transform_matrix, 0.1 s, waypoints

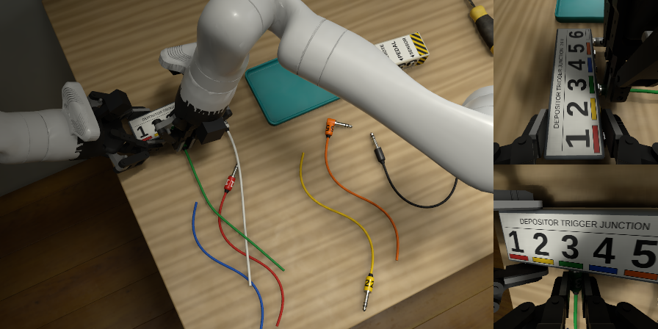R 667 124 40, -3 30 -95, 6 -95 -31, 11. L 706 179 37, 5 -76 -65, -100 -7 0, 53. Camera 336 185 885, 28 -16 -95, -38 -93 4
right matrix: 0.998 0.060 -0.027 0.667 0.065 -0.950 0.305 0.124 -0.007 -0.306 -0.952 0.040; gripper: 0.011
left matrix: 0.039 -0.998 0.054 0.706 -0.645 -0.066 -0.762 0.179 0.763 -0.005 -0.646 0.037; gripper: 0.053

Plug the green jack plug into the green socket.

right matrix: 0.998 0.055 -0.017 0.668 0.057 -0.950 0.308 0.125 0.000 -0.308 -0.951 0.040; gripper: 0.022
left matrix: 0.042 -0.998 0.046 0.706 -0.643 -0.063 -0.763 0.180 0.764 0.002 -0.645 0.036; gripper: 0.066
